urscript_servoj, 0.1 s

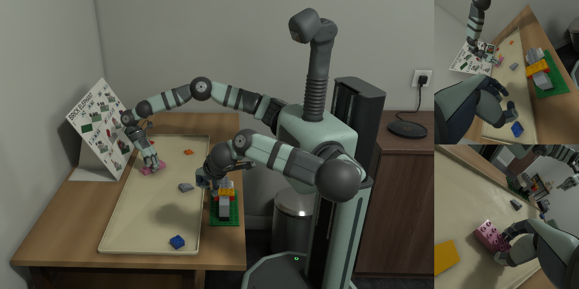R joints 114 27 21 52 18 -86 -142, 545 -301 804, -1 -1 -100, -42 91 0, 29, tips 13 18 105, 20 59 105, 5 59 105, -8 34 55. L joints 132 49 69 114 47 -33 -83, 427 108 937, 0 -1 -100, -23 97 -1, 6, tips 14 -26 90, 15 -53 92, 5 -37 62, -8 -34 56. Torso joints 571. Base. Camera 674 980 1586, -26 -84 -48, -96 29 0
servoj([1.9841, 0.4779, 0.3715, 0.9015, 0.3067, -1.5040, -2.4841]) # right
rq_move(164) # right
set_thumb([0.013, 0.018, 0.105]) # right
set_index([0.020, 0.059, 0.105]) # right
set_middle([0.005, 0.059, 0.105]) # right
set_ring([-0.008, 0.034, 0.055]) # right
servoj([2.3110, 0.8526, 1.2127, 1.9897, 0.8208, -0.5800, -1.4540]) # left
rq_move(235) # left
set_thumb([0.014, -0.026, 0.090]) # left
set_index([0.015, -0.053, 0.092]) # left
set_middle([0.005, -0.037, 0.062]) # left
set_ring([-0.008, -0.034, 0.056]) # left
set_torso([0.571])
set_base([0.000, 0.000, 0.0000])

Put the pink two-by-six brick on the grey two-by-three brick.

servoj([2.0429, 0.4997, 0.3833, 0.9889, 0.3320, -1.4567, -2.4704]) # right
rq_move(218) # right
set_thumb([0.015, 0.040, 0.099]) # right
set_index([0.019, 0.050, 0.103]) # right
set_middle([0.005, 0.050, 0.102]) # right
set_ring([-0.008, 0.034, 0.053]) # right
servoj([2.3226, 0.8609, 1.1996, 1.9834, 0.8396, -0.5575, -1.4386]) # left
rq_move(234) # left
set_base([0.000, 0.000, 0.0003])
